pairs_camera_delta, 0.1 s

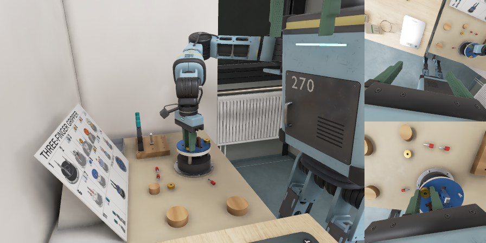R 25 87 838, 4 94 33, -53 -26 80, 24. L 204 -163 419, 4 94 33, -29 -31 91, 110. Base. Camera 473, -4 -94 -33

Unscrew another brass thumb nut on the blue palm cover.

R: position x=+0 y=+0 z=+0 rotation rx=-1.1 ry=-26.9 rz=-9.4 grip=-6 | L: position x=+0 y=+0 z=+0
